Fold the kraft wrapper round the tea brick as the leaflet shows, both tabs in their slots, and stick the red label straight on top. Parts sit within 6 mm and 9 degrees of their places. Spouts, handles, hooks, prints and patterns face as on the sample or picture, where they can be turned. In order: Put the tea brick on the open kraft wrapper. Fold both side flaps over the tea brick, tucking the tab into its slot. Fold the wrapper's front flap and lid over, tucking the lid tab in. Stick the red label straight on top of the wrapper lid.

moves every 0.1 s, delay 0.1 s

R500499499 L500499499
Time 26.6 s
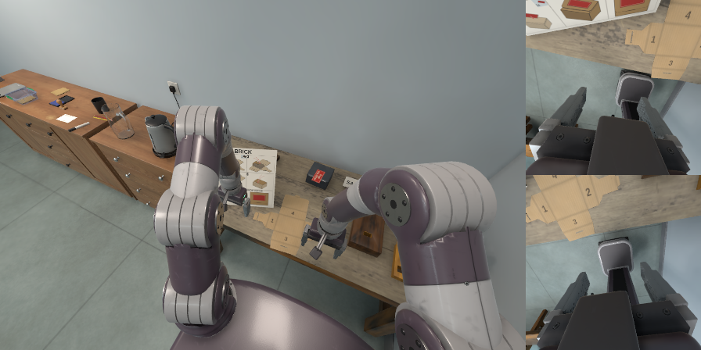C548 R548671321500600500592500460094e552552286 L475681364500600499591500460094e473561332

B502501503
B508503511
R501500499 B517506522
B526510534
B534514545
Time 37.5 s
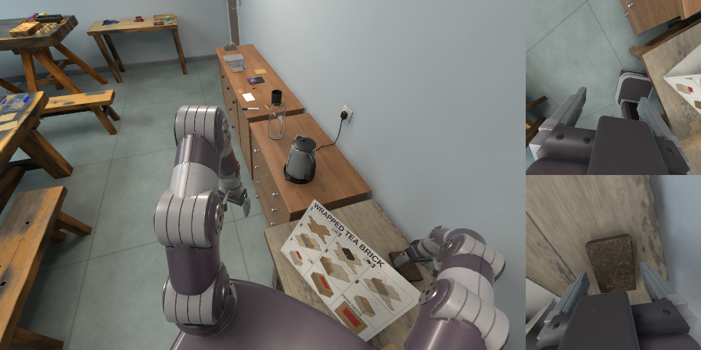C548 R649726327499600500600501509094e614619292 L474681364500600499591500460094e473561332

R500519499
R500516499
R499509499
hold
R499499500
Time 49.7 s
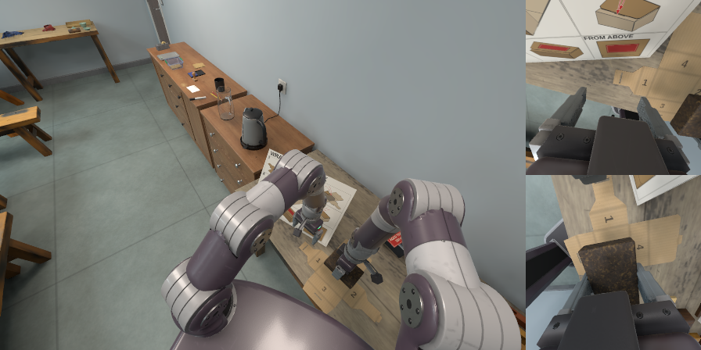C548 R575705316500600500575501566075e571578301 L544705351500600500566500425094e520586326

hold
hold
hold
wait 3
R500510500
R500523501
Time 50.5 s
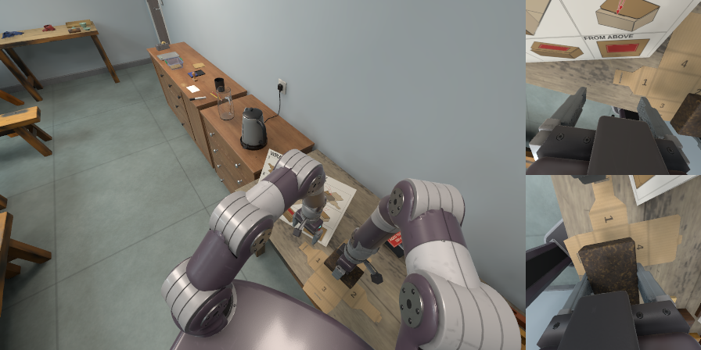C548 R575706316500600500575500566075e572580302 L544704351500600500566500425094e520585327

R501535502501500499500
R502540502
R501539501
R500534501
R499526500
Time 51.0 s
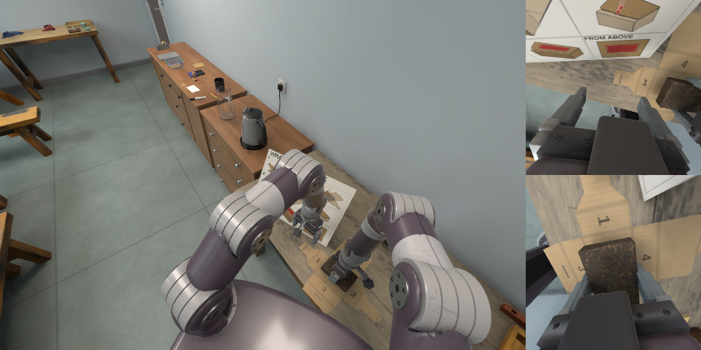C548 R575726317500600500575500566075e573599307 L544704350500600500566500425094e520585326

R499519499500500500515
R499509499
hold
R500499500
hold
hold
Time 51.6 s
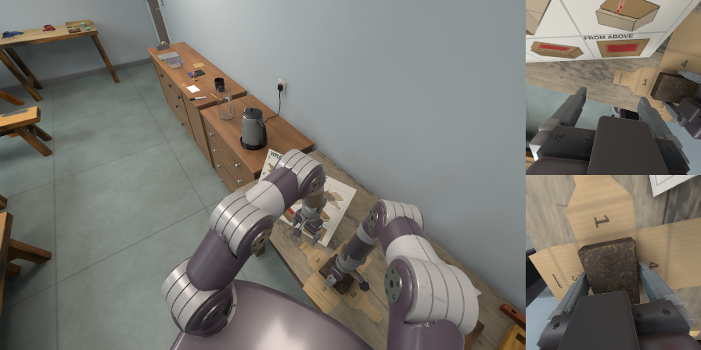C548 R575731317500600500575500566090e573604308 L544704350500600500566500425094e520585326

hold
R499484499
R501470497500504500492
R509470488500518500500e508472488
R517480478500534500488e514482479 Le500501501
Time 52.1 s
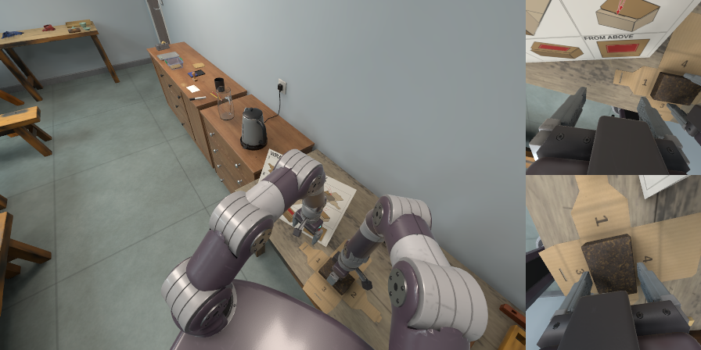C548 R577722315500600500582500558082e575595305 L544704350500600499566499425094e521585326

R524489471500545500500
R527495468500550500490
R527499467499552500500
R527500466499552500485 L499502500501501500472
R528501465499551498500 L498513502503501502500
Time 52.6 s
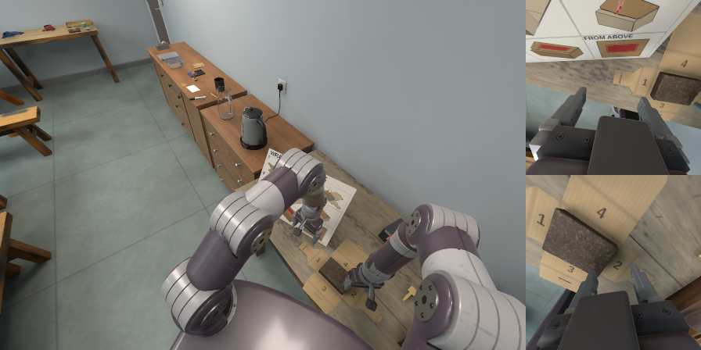C548 R591719300500600500597500475046e587591293 L544704351500600500566500425083e520585326

R529504463497549495472 L498527503505500504460
R530512460491537488500e525514508 L498538506507500506460e507519501
R532519459484524482482e522527526 L498545508508500507460e513545498
R531522460479514480500e515537534 L498545508508500507474
R525522466480506481500 L498541507507500506500
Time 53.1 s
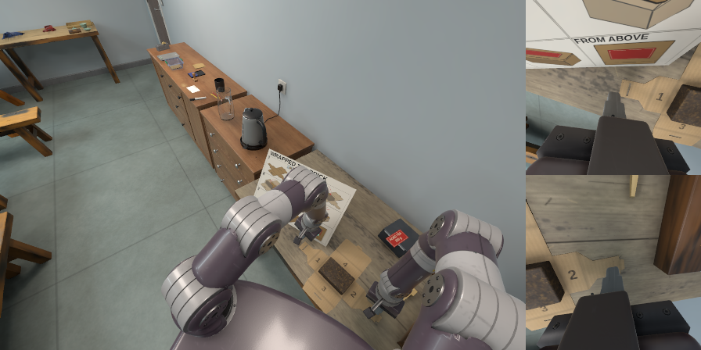C548 R607726282518596479564472429000e600601299 L543724354489599511564515425000e526604326

R516517479486501486500 L498529504506501503500
R507512490493499492500 L498517501
R501507496 L499508499
R499503499e497505499 L499503499
hold
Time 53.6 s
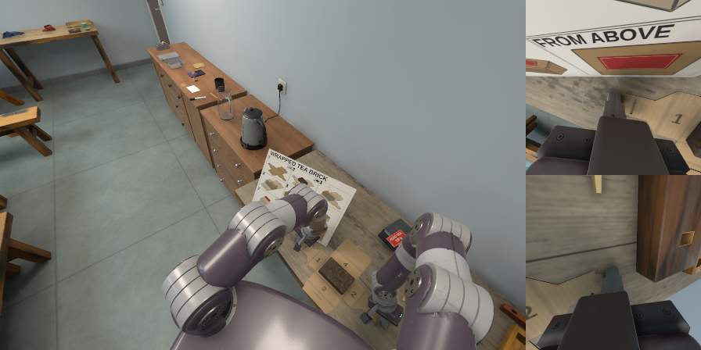C548 R612732277530589467559455433000e599610303 L543732356487598516563521425000e528613326

hold
hold
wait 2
R498502499
R496501500 L501502497500499500500
R494501502 L503501495
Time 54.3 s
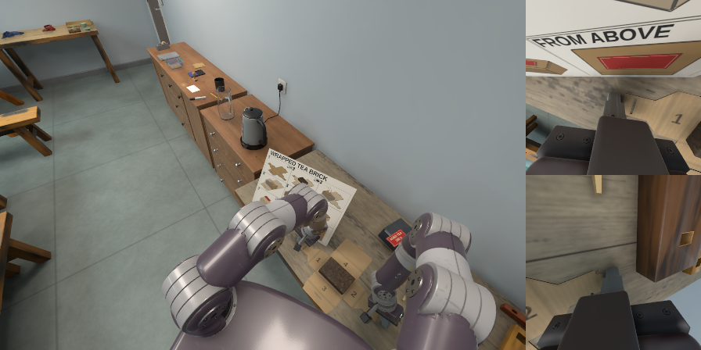C548 R612731277531589466559455433000e598610303 L543732356486598516563521426000e528613325

R493500503 L504501493
R493500504 L504500492
hold
hold
hold
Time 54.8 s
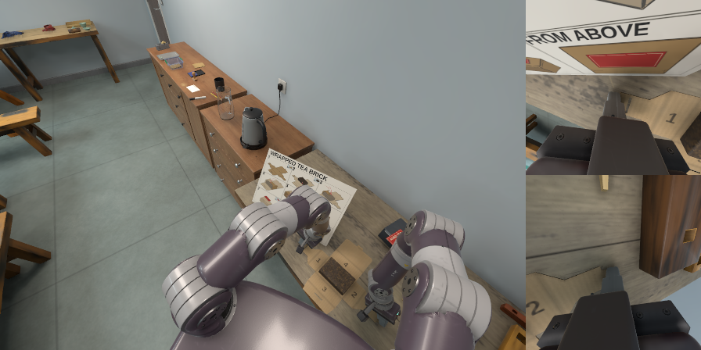C548 R610731277531589466559454433000e596610304 L545732353486598517564522426000e529613324

R498497501 L500500497
R498495501 L501500496
R497494501
R497495502 L501500496
R497497503
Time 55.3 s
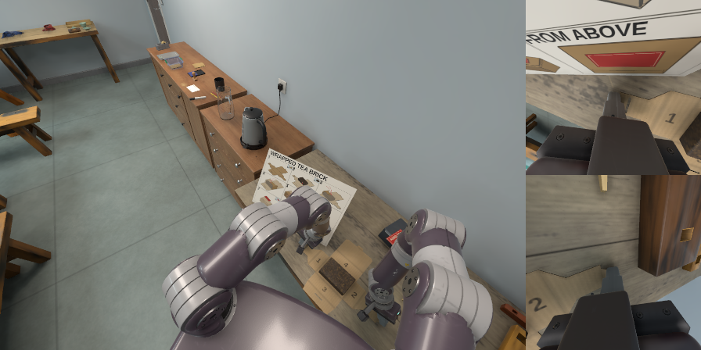C548 R609729278530589466559454433000e596608304 L545732353486598517564522426000e529613323

R496498504 L500500497
R496500505 L500500498
R496502504 L499500498
R499503501 L499500499
R502505498
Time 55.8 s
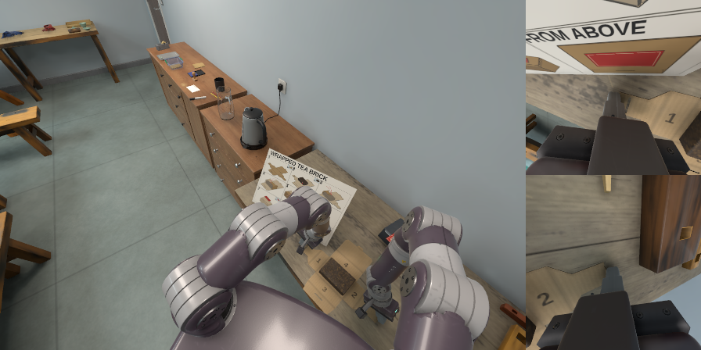C548 R608729279530589466559455433000e594608305 L545732353486598516564521426000e529613323

R502504497
R499504499
R497503502 L500500498
R496501503 L500500497
R498498501503500503500 L500498497
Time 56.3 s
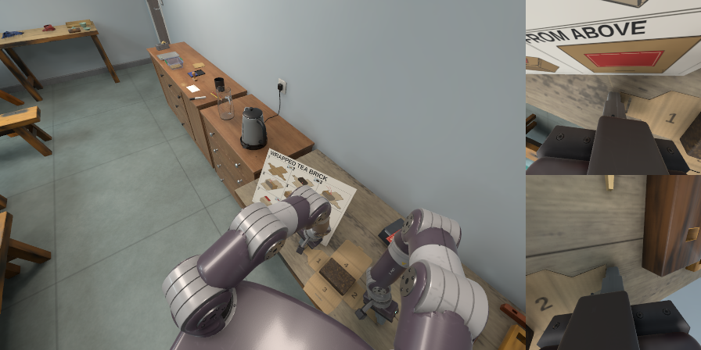C548 R608731279530589466559455433000e594610305 L545732353486598516564521426000e529613323

R500496500506500505500 L500495497499500499500
R500493499510500506500 L500492498497500498500
R499490500513500507500 L500491498495500496500
R498488501514500507500 L500489498493500494500
R497487501514500507500 L501488498493500493500
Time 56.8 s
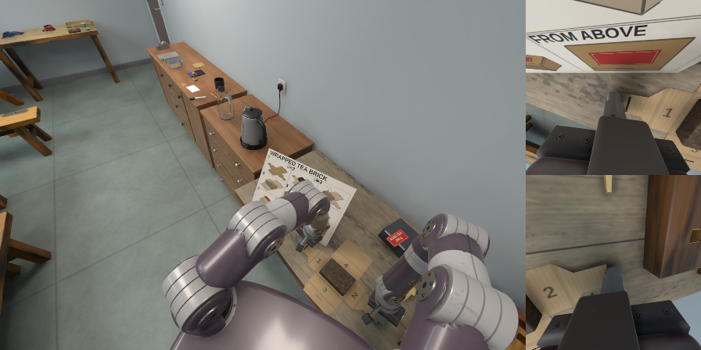C548 R608728279520597483563474427000e601602295 L545728352491599510565514425000e527609326

R497491500509499505500 L501491498495500495500
hold
hold
hold
hold
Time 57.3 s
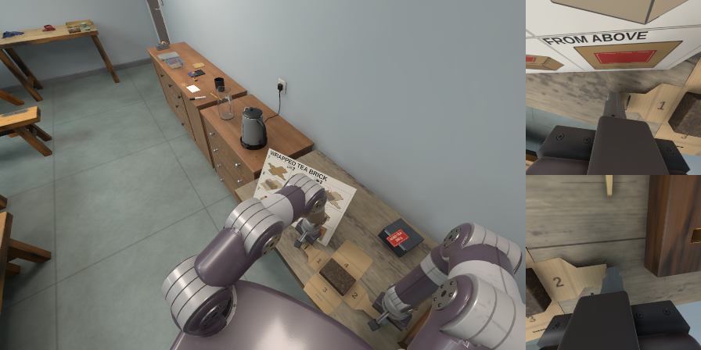C548 R608726279516598491565483426000e603599289 L546726352495600506565507425000e526606328

R497492503507500503500 L500493497496500497500
R495485506513499506500 L503486494493500494500
R492482507514499509500 L505482492492500492500
R490483508512499510500 L507483490492500493500
R489485510509499509500 L508486489493500494500
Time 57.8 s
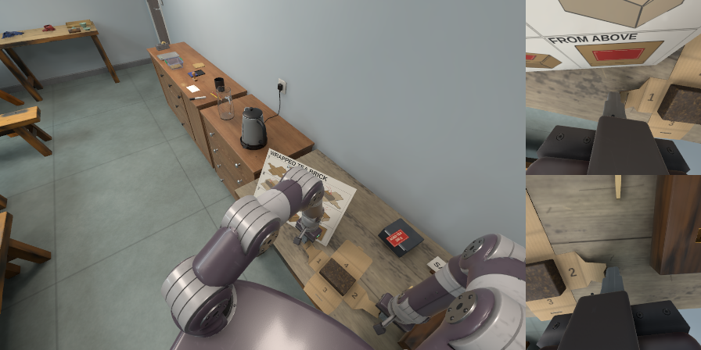C548 R606719283505600509566504425000e605592279 L548720350504600495565494425000e523600330

R488487513506499508500 L510488488494501495500
R487489514503499507500 L510490487495502495500
R486492514502499507500 L511493486495503496500
R487497514503499507500 L510498487495503496500
R489503512504500507500 L509504488495504495500
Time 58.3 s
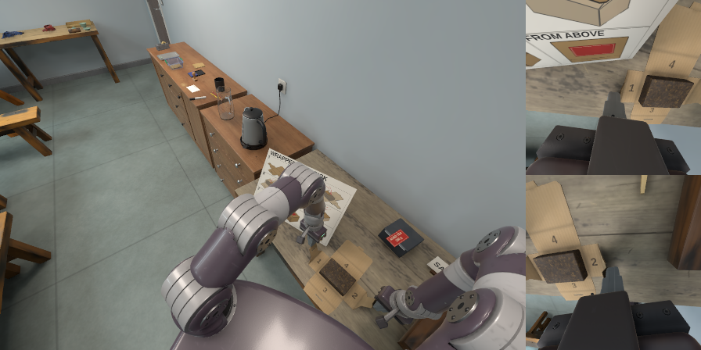C548 R600715290491599515566517426000e607588283 L554715343512598486562482424000e523597328

R492508508505500508500 L506510490493504493500
R495509505505500508500 L504514493491502491500
R496508503505500506500 L503513497490501490500
R495505502505500504500 L502513497491500491500
R493499504504500502500 L502506495494499495500
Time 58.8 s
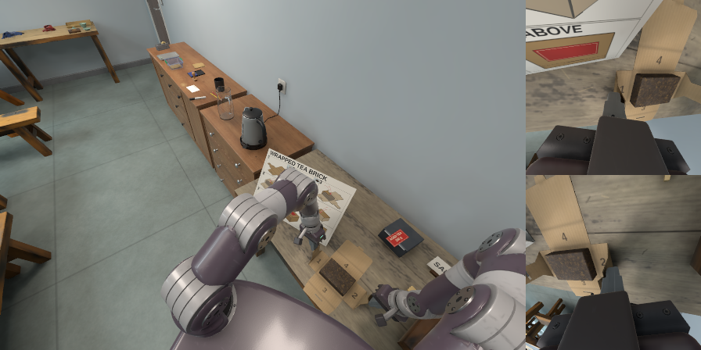C548 R596719292480595523563530428000e613594282 L556722340525592471555462426000e519607332

R491493508502500502500 L503498492497497499500
R489491511501500501500 L507491489498497500500
R487491514 L511489484498497500500
R485492516 L514491482497497498500
R484494516 L515494480496498497500
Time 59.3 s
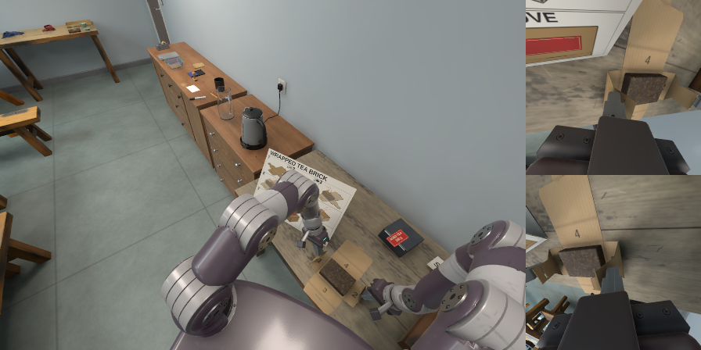C548 R591715299478595524562533429000e608590288 L562719334528590468558457431000e522605329

R485498516 L515497481494499496500
R485501515 L514500482493500495500
R487502514 L511502484492500494500
R488503512 L509502487493500493500
R490504510 L507503490
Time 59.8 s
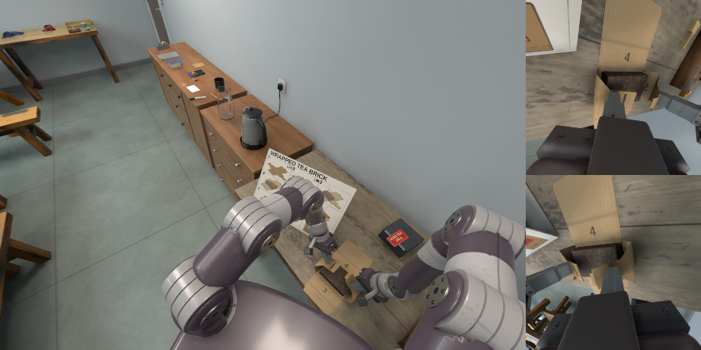C548 R585716306478595524562533429000e600591295 L569719325536583458554445437000e524609327

R492504507 L505502493498500498500
R494503505 L501500497
R495502504 L498499500
hold
L498499500
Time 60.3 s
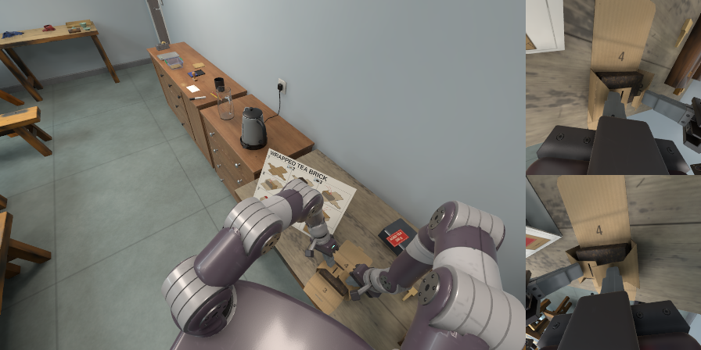C548 R582717309478595524562533429000e597593298 L570719324538582457554443438000e524611327

hold
hold
hold
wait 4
L501500497
L503501495
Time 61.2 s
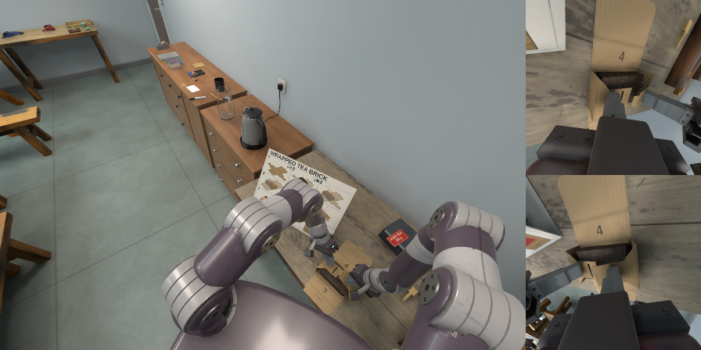C548 R582717309478594525562533429000e597593298 L570719324538582457554443438000e524611327

L504501494
L503500494
hold
L498499500
hold
